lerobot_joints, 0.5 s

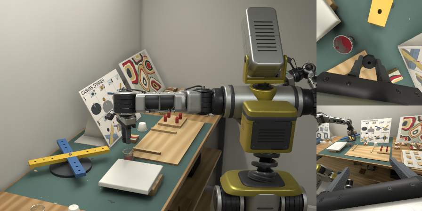R joints 46 38 -18 94 -67 87 -57, 465 -140 275, 0 94 -34, 99 4 11, 110. L joints 76 108 -90 108 -90 76 116, 261 528 80, 1 0 -100, 90 44 0, 34. Torso joints 388. Base. Camera -1421 424 877, 94 -2 -35, -2 -100 1
{"right_j1.pos": 45.8, "right_j2.pos": 38.4, "right_j3.pos": -17.7, "right_j4.pos": 93.5, "right_j5.pos": -66.9, "right_j6.pos": 86.7, "right_j7.pos": -56.5, "right_grip.pos": 100, "left_j1.pos": 75.5, "left_j2.pos": 107.8, "left_j3.pos": -89.6, "left_j4.pos": 108.3, "left_j5.pos": -89.7, "left_j6.pos": 75.5, "left_j7.pos": 116.4, "left_grip.pos": 31, "t1.pos": 387.6, "forward.pos": 0.0, "left.pos": 0.0, "turn_left.pos": 0.0}

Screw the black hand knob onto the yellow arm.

{"right_j1.pos": 45.4, "right_j2.pos": 38.3, "right_j3.pos": -17.7, "right_j4.pos": 93.5, "right_j5.pos": -67.0, "right_j6.pos": 86.6, "right_j7.pos": -56.8, "right_grip.pos": 100, "left_j1.pos": 77.9, "left_j2.pos": 112.3, "left_j3.pos": -90.0, "left_j4.pos": 88.0, "left_j5.pos": -85.1, "left_j6.pos": 78.9, "left_j7.pos": 112.9, "left_grip.pos": 22, "t1.pos": 390.2, "forward.pos": 0.0, "left.pos": -0.1, "turn_left.pos": 0.0}
